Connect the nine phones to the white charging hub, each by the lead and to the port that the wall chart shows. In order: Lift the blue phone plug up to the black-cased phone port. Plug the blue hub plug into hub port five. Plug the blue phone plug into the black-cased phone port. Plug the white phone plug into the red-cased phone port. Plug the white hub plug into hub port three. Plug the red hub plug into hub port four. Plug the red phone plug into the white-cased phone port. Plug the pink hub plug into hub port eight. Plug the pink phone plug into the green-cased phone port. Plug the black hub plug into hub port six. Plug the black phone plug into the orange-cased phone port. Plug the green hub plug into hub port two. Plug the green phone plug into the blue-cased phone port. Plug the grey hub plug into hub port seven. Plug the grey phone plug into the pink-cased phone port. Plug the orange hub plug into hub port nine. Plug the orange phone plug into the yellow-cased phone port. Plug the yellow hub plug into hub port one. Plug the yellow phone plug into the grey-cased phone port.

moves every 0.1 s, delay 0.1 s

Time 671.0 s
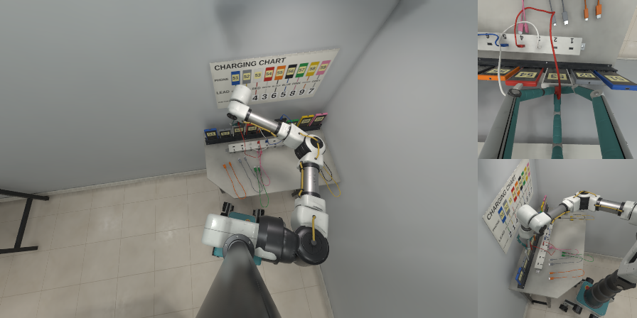C569 R501726395496598518405491530002t500489698i509506698m499500694e576674329

R499506499500500500500t501518494m505497498
R499507500500502500500t501518494
R499507500500501500500t501518494
R499507500499499500500t501518494
R499506500499499500500t501518494
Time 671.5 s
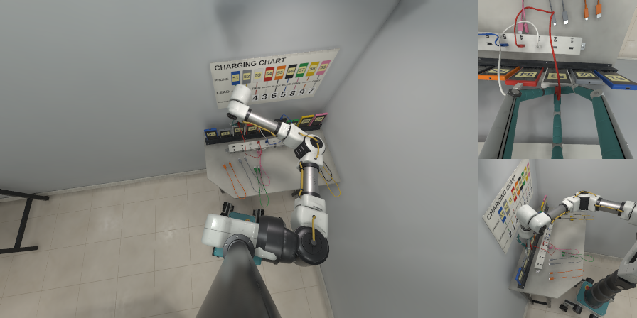C569 R501727395496598518405490530002t500489698i509506698m499500694e576674329

R499506500499502500500t501518494
R499506500500502499500t501518494
R499506499500500499500t501518494
R499506499t501518494
Rt501518494
